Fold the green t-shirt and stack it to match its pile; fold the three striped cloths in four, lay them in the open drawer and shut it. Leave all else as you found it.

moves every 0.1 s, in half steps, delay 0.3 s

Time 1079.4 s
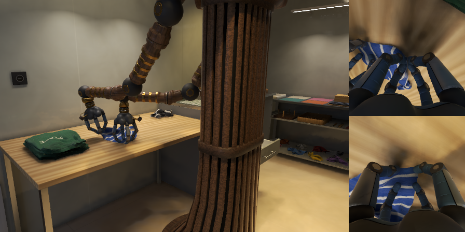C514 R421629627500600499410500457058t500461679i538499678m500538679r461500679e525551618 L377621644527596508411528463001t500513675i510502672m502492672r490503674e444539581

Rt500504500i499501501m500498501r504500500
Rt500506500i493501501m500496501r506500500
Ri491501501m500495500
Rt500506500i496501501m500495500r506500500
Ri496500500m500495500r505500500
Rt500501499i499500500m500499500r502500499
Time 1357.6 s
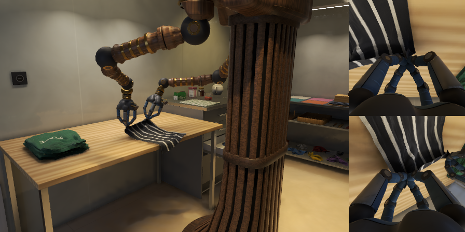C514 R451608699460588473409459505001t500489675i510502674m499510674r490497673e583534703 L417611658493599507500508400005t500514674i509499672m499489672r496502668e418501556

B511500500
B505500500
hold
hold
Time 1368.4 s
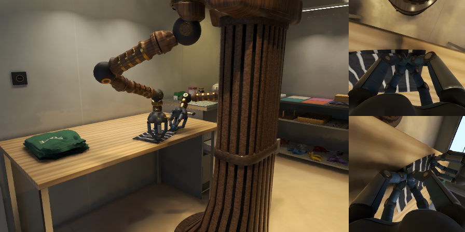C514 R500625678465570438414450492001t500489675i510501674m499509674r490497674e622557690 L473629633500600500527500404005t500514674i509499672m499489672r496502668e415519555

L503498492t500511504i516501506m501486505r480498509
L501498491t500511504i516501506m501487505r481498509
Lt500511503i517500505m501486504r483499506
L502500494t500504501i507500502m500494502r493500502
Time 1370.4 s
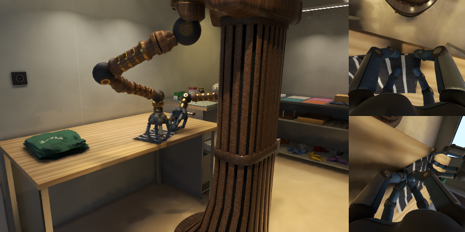C514 R500626678465570437414450492001t500489675i510501674m499509674r490497674e622557690 L475629628500600500527500404057t500539679i538500679m500462679r462500678e415520552

R503494500i514499506r487504506
Rt500491502i512500503m500512503r488501503 Lr498500501
R500496500t500498500i503500501m500504501r496500501 Lm500499501
R500496500t500495499i505500499m500505499r495500499
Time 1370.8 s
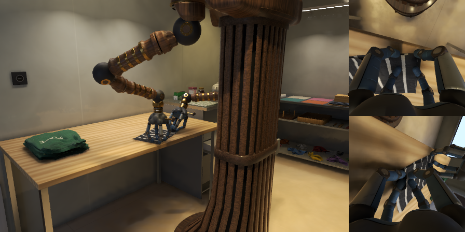C514 R500625678465570437414450492022t500478678i520500677m500520678r480500678e622557690 L475629628500600500527500404057t500539679i538500679m500462678r462500678e415520552

R502496501t500499499i501500499m500501499r499500499
R503496500t500494500i506500500m500506500r494500500
R502494501t500497500i503500500m500503500r497500500 Lr497499501
R505494506t500495500i505500500m500505500r495500500 Lr497499502
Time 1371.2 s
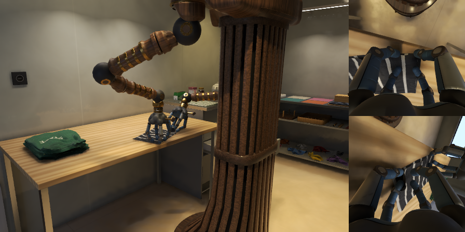C514 R500625679465570437414450492034t500473679i527500679m500527679r473500679e622557690 L475629628500600500527500404057t500539679i538500679m500462679r462500678e415520553

R511494515t500498500 Lm501498501
R512494521t500498500i503500500m500503500r497500500
R511492520t500498500i503500500m500503500r497500500
R512492518m500502500
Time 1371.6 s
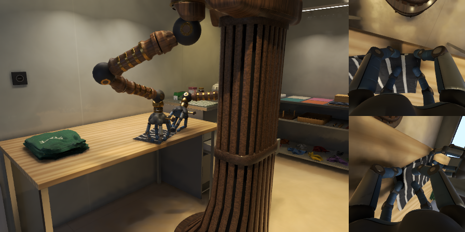C514 R501624680465570437414450492044t500468678i531500679m500531679r469500679e623557690 L475629628500600500527500404057t500539679i538500679m500462679r462500678e415520552

R512494518t500498500m500502500 L500504497
R512494518 Lr496500501
R513492516t500499500i501500500m500501500r499500500e504488512 L500502497
R507484510504500498500 L501494498m500498500
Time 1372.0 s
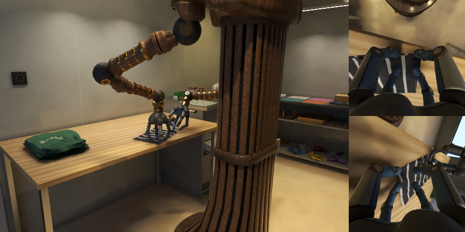C514 R503623685465570438414449492050t500465678i535500679m500535679r465500679e624555692 L475629628500600500527500404058t500539679i538500679m500461679r462500679e415520553

R504478505510500497500t500499500i502500500m500501500r498500500 L501484498
R502476501511500495500 L500476497m500500499r499500500
R502474501512500494500t500498500m500502500 L500474497r502500499e494484505
R502474501512500494500 L501476498m500501500e494484505
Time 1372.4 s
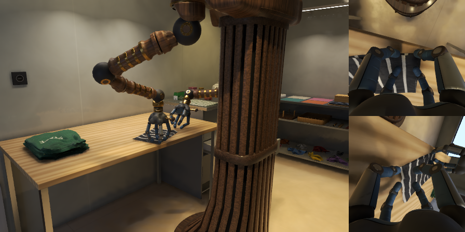C514 R506620689466571439414451491052t500464678i536500679m500536679r464500679e626553694 L475628628500600500527500404059t500539679i538500679m500460679r459500680e415520552

R500476500510500493500 L498474499e495484504
R495472497514504490500 L484464501500502500500
R489466495518508488500 L472456502500504500500
R487462491522510486500 L468450504500506500500
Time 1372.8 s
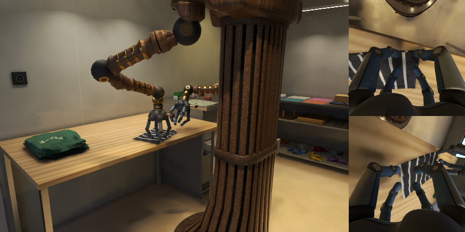C514 R506615690469578446411456487056t500462678i537500679m500538679r463500679e627549697 L475623628500600500527500404058t500539679i538500679m500461679r460500679e413517552

R486462492522512486500i501500500r499500500 L467448506500506500500
R487464491520512485500 L465450505500504500500
R489464492520510485500 L465450505500504500500e486456492
R486464492522510486500 L467450506500506500500e486454495
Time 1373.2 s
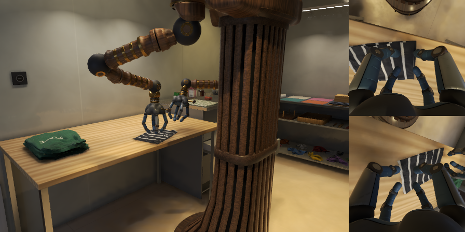C514 R504608689474588460407466487056t500462679i537500679m500538679r463500679e626544702 L469613630500600500523500403058t500539679i538500679m500461679r461500679e410510550

R486468492519510487500e455470532 L469452505500506500500e489460495
R492480494511506491500 L482472502
R500492497504502498500
L502500497
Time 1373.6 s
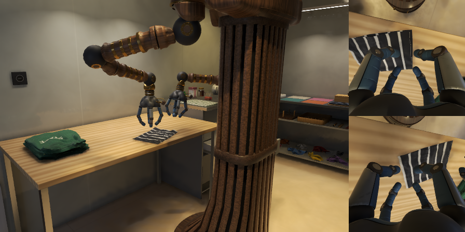C514 R501601689482595477403479491056t500462678i538500679m500538679r462500679e619538709 L461602631500600500520500402058t500539679i538500679m500461679r461500679e407500548

hold
hold
hold
R491500479503512495500 L485498497500514500500
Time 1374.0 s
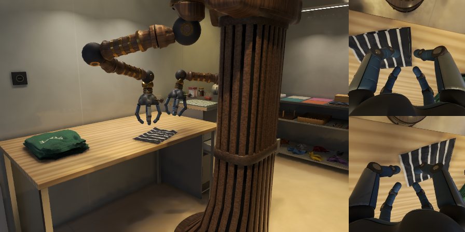C514 R500599689483597480402482492056t500462678i538500679m500538679r462500679e616536711 L459599631500600500519500402058t500539679i538500679m500461679r461500679e406497547

R482502460506524492500 L470498494500526500500
R478502452507530490500 L463498491500530500500
R479502453505530489500 L461496492500530500500
R481502454505530489500 L463496493500530500500
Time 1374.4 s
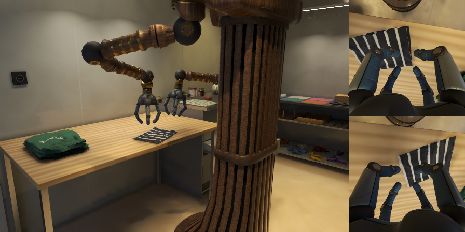C514 R499599686484597483401484498056t500462678i538500679m500538679r462500679e615536711 L457599631500600500512500401058t500539679i538500679m500461679r461500679e406496547

R481504454507530490500 L465496495500528500500
R480502456506528492500e444516490 L466496493500528500500e495474494
R481502454506528492500 L466496493500530500500
R481502454507530490500 L463496493502530501500
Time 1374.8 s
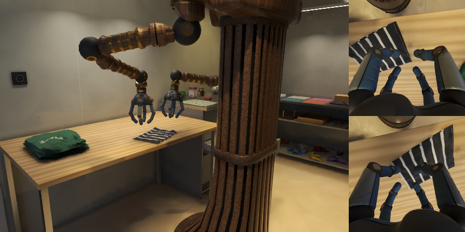C514 R494600676489599490403492521056t500462678i538500679m500538679r462500679e604541709 L448599629500600500488500401058t500539679i538500679m500461679r461500679e404491543

R480502456507530490500 L466498493502530501500
R480504456506528492500e439514479 L466498493499528502500
R480504456506528492500e438498490 L467496494499528502500
R481506457503528495500e445490498 L474500499500530500500
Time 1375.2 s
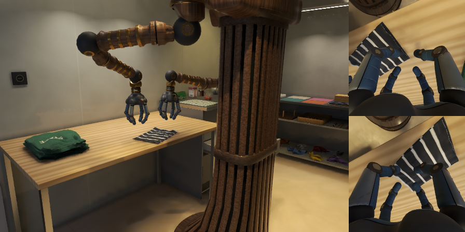C514 R490601667495600497410497543056t500462678i538500679m500538679r462500679e592546705 L440598628500600500465500406058t500539679i538500679m500461679r461500679e403486541

R483510461501526498500e463502491 L479506502500530500500
R485512462499526502500e473514479 L482508504500528500500
R486512461499526502500e472506485 L485506504500528500500
R485512460500524500500e466496493 L484506501502530501500
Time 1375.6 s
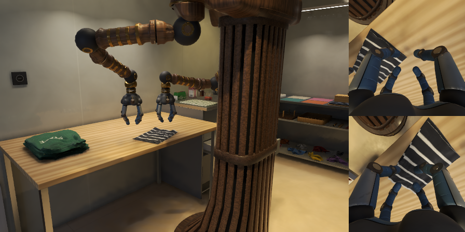C514 R485603657500600501421500562056t500462678i538500679m500538679r462500679e579546702 L433599627500600500445500417058t500539679i538500679m500461679r461500679e403482539

R483512461500524500500e468504487 L483508503502530501500
R485510460499526502500e476516475 L482508504500528500500
R485512460499526502500 L483508503500528500500
R485512462499526502500 L483506503499530502500
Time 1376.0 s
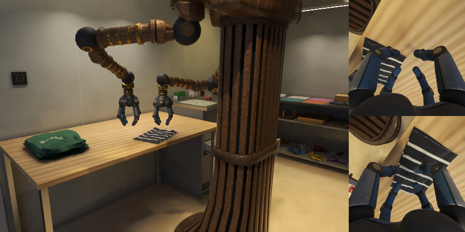C514 R481606649501600501435500576056t500462678i538500679m500538679r462500679e572548699 L429601628500600500427500432058t500539679i538500679m500461679r461500679e403481540

R485512462500526503500 L483508503499530502500
R485512462502524501500 L485508504502530501500e500496510
R485514462500524500500 L485508504502528501500
R487526466499520502500 L493512507500518500500
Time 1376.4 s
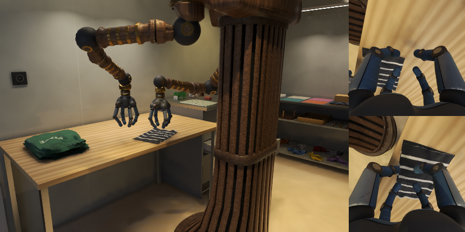C514 R478608641501600500450501587056t500462678i538500679m500538679r462500679e567552692 L424603629500600500415500448058t500539679i538500679m500461679r461500679e403481541

R491542474500514503500e493514478 L503518510500510500500
R492548480500510503500 L508520513500506500500
R496544482500508500500 L508518513500506500500
R498526489500506500500 L505510506
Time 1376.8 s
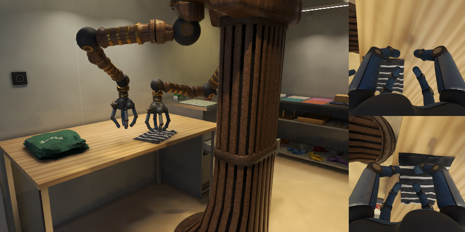C514 R473614632501600500468500595056t500462678i538500679m500538679r462500679e563557684 L421606630500600500406500466058t500539679i538500679m500461679r461500679e403481543

hold
R503498500
hold
hold
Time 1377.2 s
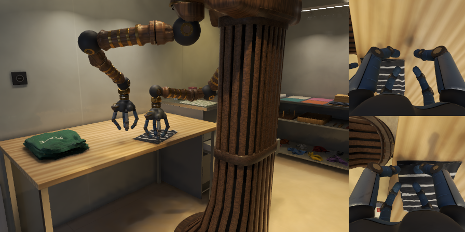C514 R472622629501600500473500596056t500462678i538500679m500538679r462500679e562560680 L422610632501600500405501470058t500539679i538500679m500461679r461500679e404484546

hold
L503498502
R502498501
hold
hold
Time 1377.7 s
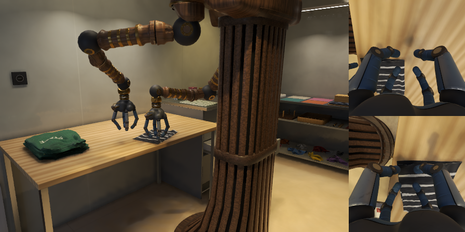C514 R472622629500600500473500596056t500462678i538500679m500538679r462500679e562560680 L422610632501600500405500469058t500539679i538500679m500461679r461500679e404484545

hold
R502508501
R500518503
R500522503
R500520503
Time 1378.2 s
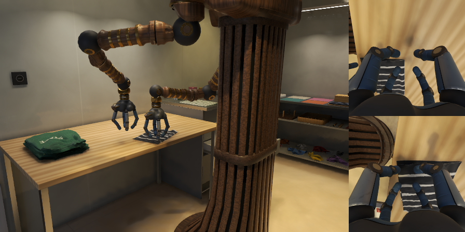C514 R472622629500600500473500596056t500462678i538500679m500538679r462500679e562560680 L422610633501600500405500469058t500539679i538500679m500461679r461500679e404484546

R502516501
R503510500
R503508500
R503508500e498496503
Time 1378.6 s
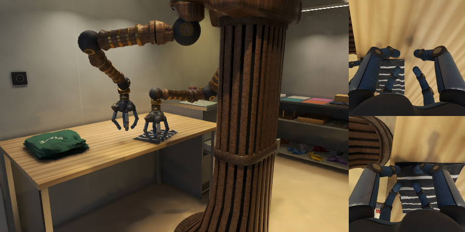C514 R471626629501600500473500596056t500462678i538500679m500538679r462500679e563561679 L422610632501600500405500469058t500539679i538500679m500461679r461500679e404484546

hold
hold
hold
R503504500
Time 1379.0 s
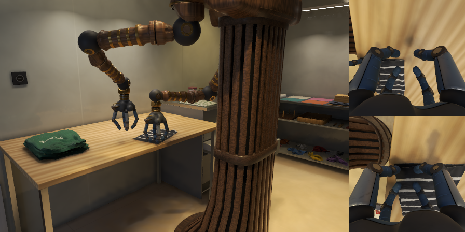C514 R471629629500600500473500596056t500462678i538500679m500538679r462500679e563561679 L422609632501600500405500469058t500539679i538500679m500461679r461500679e404484546

R503508500
Rr499500500
Rt500499501i501500501
Rm500501500r499499501
hold
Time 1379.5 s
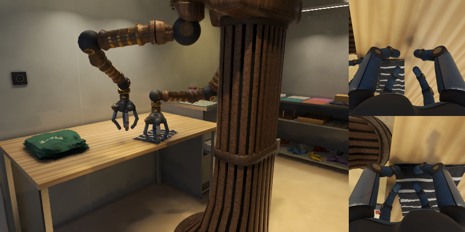C514 R471629629500600500473500596056t500462678i538500678m500538679r462500679e563561679 L422609632501600500405500469058t500539679i538500679m500461679r461500679e404484546

Rt500502501i499500501m500498501r501499501
Rt500505500i493500500m500492500r507500500
Ri496500500m500495500r505500500
Rt500506500i495500500m500494500r505500500
Rt500505500i496500500m500495500r504500500
Rr504500500
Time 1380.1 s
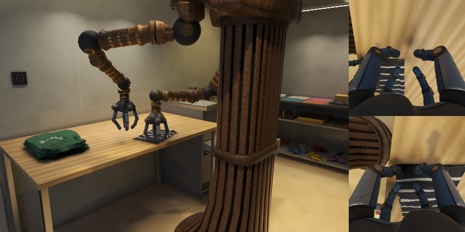C514 R471629629500600500473500596050t500465679i535500679m500535679r465500679e563561679 L422610632501600500405500469058t500539679i538500679m500461679r461500679e404484546

Rt500505498i493500498m500492497r507500498
Rt500515492i478500489m500477488r522500489
Rt500523487i467500480m500466479r533500480
Rt500526484i464500475m500464475r536500475
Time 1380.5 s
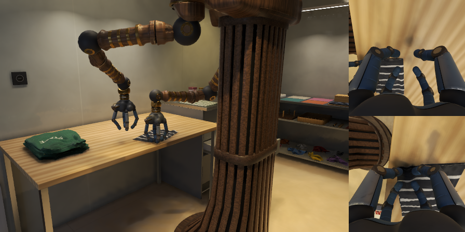C514 R471629629500600500473500596040t500471679i531500679m500530679r469500679e563561679 L422610632501600500405500469058t500539679i538500679m500461679r461500679e404484546

Rt500517489i476500483m499475482r525501482
Rt500516490r524501483
Ri478499485
Ri478499484m499475482r525501482
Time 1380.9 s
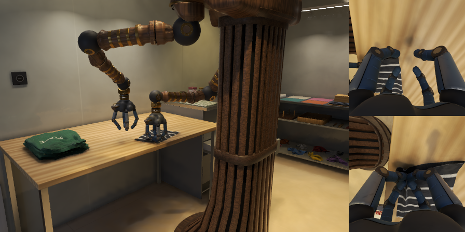C514 R471630630500600500473500596006t500486671i511501669m501512670r487499670e563561679 L422610633501600500405501469058t500539679i538500679m500461679r461500679e404484546

Rt500517489i477499484
Ri477499483m499474481
hold
Rt500518489r526501481
hold
Rt500518488i476499482m499473480
Rt500519488r527501480
hold
Ri475499481m499472479
Rt500519487
Rm499471479r528500479
hold
R504498501504500508500 L506500502
R506496499509500519500i474499480m499471478 L511502505
R507496497510500524500t500520486 L513502506
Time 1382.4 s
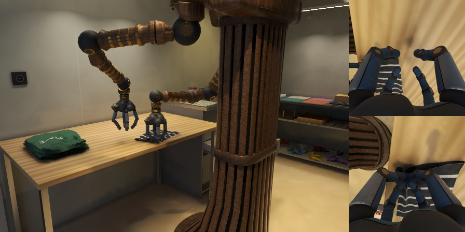C514 R471630629500600500473500596006t500486673i511501671m501512672r487499672e563561679 L422609632501600500405500469058t500539679i538500679m500461679r461500679e404484546

R510494497511500525500 L513504506
R508496499513500526500e533504509 L523508509
R507498497515500528500 L536514511499496502500
R507498497515500530500 L542516513
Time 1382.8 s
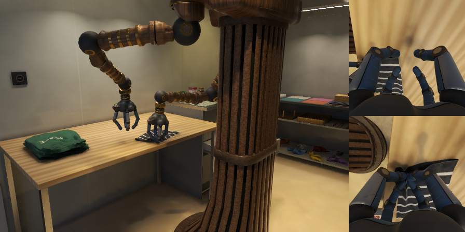C514 R472629629486599506474490596006t500486673i510501671m501512672r487499672e569563679 L423610634500600500405500470058t500539679i538500679m500461679r461500679e404484547

R507498497515500530500 L544516514502496501500e508520530
R507498497515500530500 L544516514502496501500e508518527
R507500497515500530500 L544516514500496500500e509522529
R507500497515500530500 L544516514500494500500e511526530
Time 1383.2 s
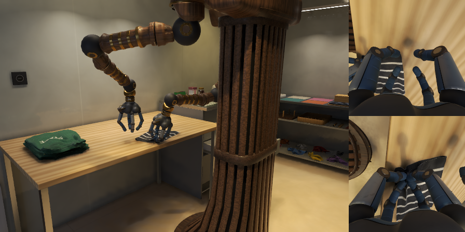C514 R472629629468593516477476594006t500486673i510501670m501512672r487499672e578564681 L430613636500600499405500468058t500539679i538500679m500461679r461500679e405488551

R507500497515500530500 L544516514e510524527
R507500497511500520500r529501478 L531512508500498500500e507518517
R504498498504500508500 L513502502e503506510
L503498500
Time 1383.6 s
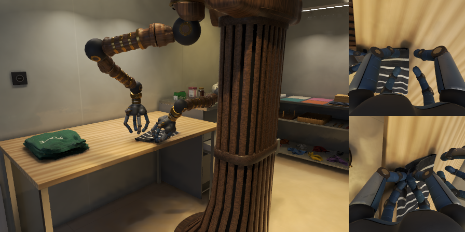C514 R472628629445579527486459590006t500486673i510501670m501512672r487499672e584564683 L440618640500600500407500464058t500539679i538500679m500461679r461500679e407492557

hold
R503500500
hold
hold
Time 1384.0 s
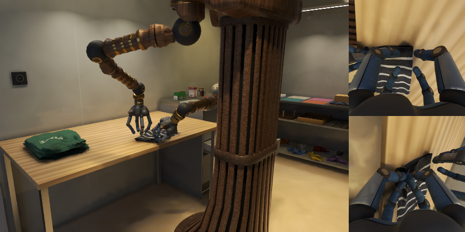C514 R472628629440574530488455589006t500486673i510501670m501512672r487499672e586565683 L443619640500600500407500463058t500539679i538500679m500461679r461500679e407494559

hold
L506510499
L508522499m500501500
L508526499t500497499i496500498m500505498r505500498
L507524497t500499500i500500501m500501500r501500500
L507518497
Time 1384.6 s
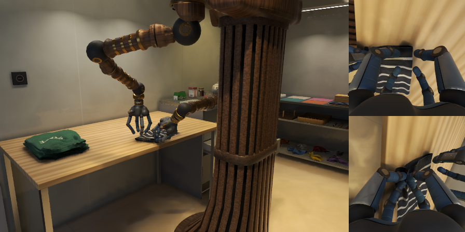C514 R473628629440574530488455589006t500486673i510501670m501512672r487499672e586565683 L443620640500600500407500463058t500539679i538500679m500461679r461500679e408494559

L506512499i502500501
L506510499
L504510498
L503510500
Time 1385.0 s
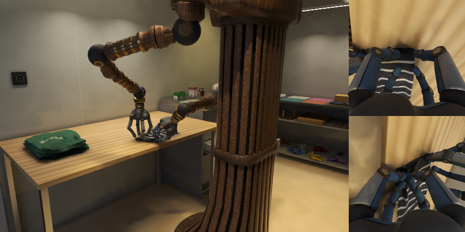C514 R472628629440574530488455589006t500486673i510501670m501512672r487499672e586565683 L444625640500600500407500463055t500538678i538500679m500463679r462500678e409498560

L503510500
L503508500
L503506500
L503504500
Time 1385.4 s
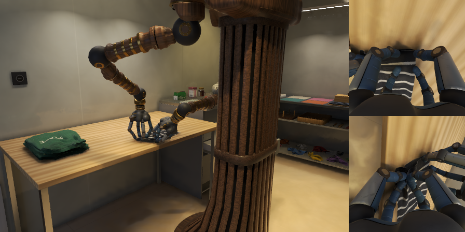C514 R473628629440574530488455589006t500486673i510501670m501512672r487499672e586565683 L445628640500600500407500463056t500538679i538500679m500462679r462500679e409500560

L501506498
Lm500499500
L501506498
Lm500498501e503502507
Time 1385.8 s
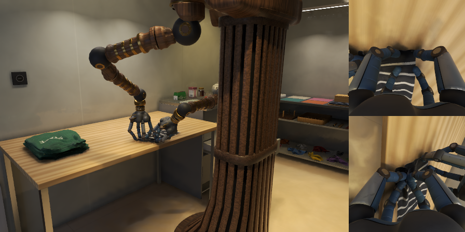C514 R473628629440574530488455589006t500486673i510501670m501512672r487499672e586565683 L445629640500600500407500463055t500538679i538500678m500463679r462500679e409501561

Li501500501
hold
Lt500498500i499500501m500501501r502500500
L504506498t500496499i496500499m500505499r506500498
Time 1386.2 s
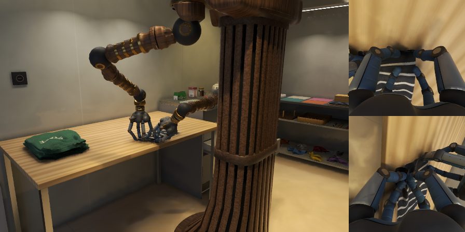C514 R473628629440574530488455589006t500486673i510501670m501512672r487499672e586565683 L445629640500600500407500463056t500538679i538500678m500462678r462500679e410501561

Lt500486494i481500492m500520492r521500491
L505506496t500475488i466500482m500535481r535500481
L507504497t500472484i461500476m500539475r539500475
L507498497t500480489i472500483m500528482r527500483
L505498496t500488494i479499488m499520488r519498489
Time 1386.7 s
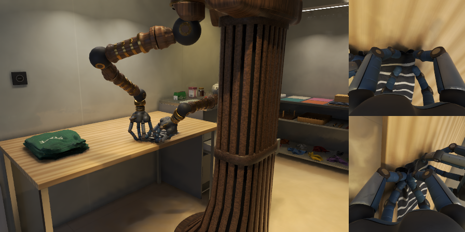C514 R473628629440574530488455589006t500486673i510501670m501512672r487499672e586565683 L445630640500600500407500463045t500533677i533500676m500468677r469500676e410501561

L505498496r519498489
L507500497t500487493i478499487m499521487r521498487
Lt500485491i477499485m500522485r522498485
L507500497i476499484m500523484r523498484
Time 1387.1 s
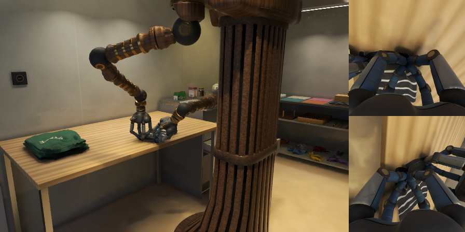C514 R472628629440574530488455589006t500486673i510501670m501512672r487499672e586565683 L446630639500600500407500463008t500515670i514501668m501488668r488502667e410502561

Lt500484490m500524483
L507502497i475499483r524498484
hold
Lt500483489m500525482r525497482
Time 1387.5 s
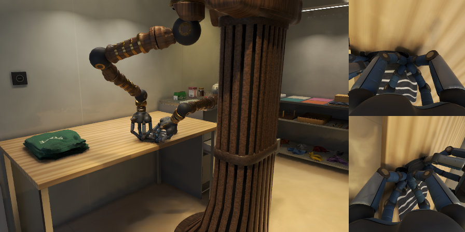C514 R472628629440574530488455589006t500486673i510501670m501512672r487499672e586565683 L447630639500600500407500463007t500515671i514501670m500488669r488502669e410502561

L504502498i474499482
hold
Lt500482488m500526481
L504502498r525497481
Li473499481
Lr526497481
hold
Lm500527481
hold
Lt500481487m500527480
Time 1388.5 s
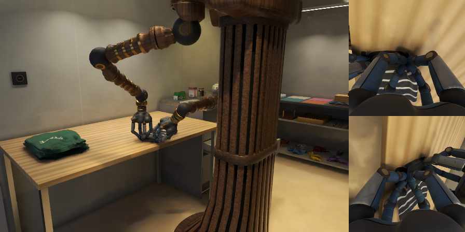C514 R473628629440574530488455589006t500486673i510501670m501512672r487499672e586565683 L447630639499600500407499463007t500515673i513501671m500488671r489503671e410502561

hold
Li472499480r527497480
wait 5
R503486502501492496500 L504486501497498493500
R504472508501486491500 L507470505496496488500
R505468511500484490500 L503464510496494488500t500481487m500528479
R506468509500484490500e489468539 L503462510495494487500i472499479e496484502
R506464512499488492500e490470535 L505460511496496488500
R508462516499494492500e495476528 L507460515497496490500r526496480
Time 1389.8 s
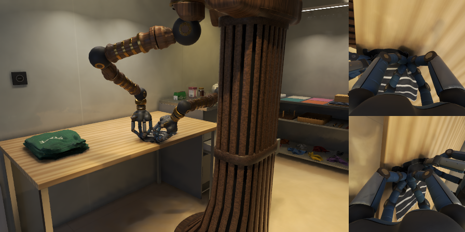C514 R473625630441576527482455588006t500486673i510501670m501512672r487499672e585562686 L448627639504600498408503462006t500514673i513501671m500488671r490504671e409501560

R509462519499496492500e495478524 L508460513499496492500
R508462520499496492500e495478524 L507460515500496490500
R509460519499496492500e495478521 L507462515500496490500
R509460519500498493500e495478521 L507462515499496492500
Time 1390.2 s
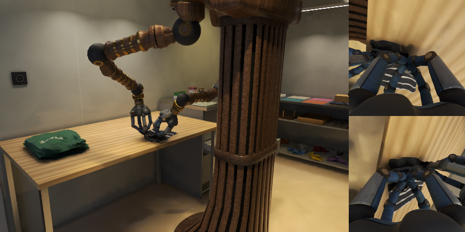C514 R474618632444580521471458586006t500486673i510501670m501512672r487499672e584556693 L449618642513599496410510458006t500514673i513501671m500488671r490504671e408497560

R507462517500496493500 L508462513499494492500
R509462519499496492500 L510462514499494492500
R508460520499496492500 L507462515497496490500
R507464517500498493500 L507464515500496490500
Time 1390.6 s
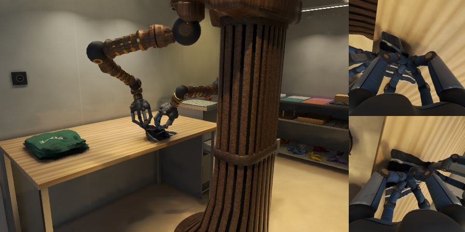C514 R476610636448584519467460585006t500486673i510501670m501512672r487499672e583551699 L450611645519598496412515456006t500514673i513501671m500488671r490504671e407494559

R506478509501498496500 L504478508
L503492500
L501498498498500499500
hold
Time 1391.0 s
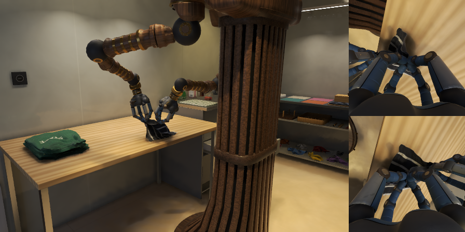C514 R477601641454587517461463585006t500486673i510501670m501512672r487499672e583547703 L452601649527596496415521452006t500514673i513501671m500488671r490504671e407493559

hold
hold
hold
hold
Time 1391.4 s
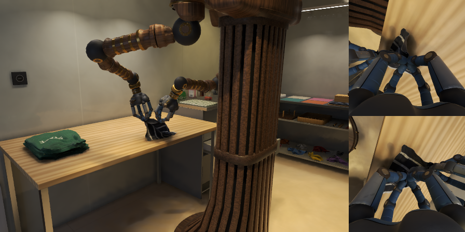C514 R477600641454587517461463584006t500486673i510501670m501512672r487499672e583546703 L452601649528596495415522451006t500514673i513501671m500488671r490504671e407493559

L504500498
hold
hold
L501498498
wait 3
R493510500500504500500 L493508503500504503500
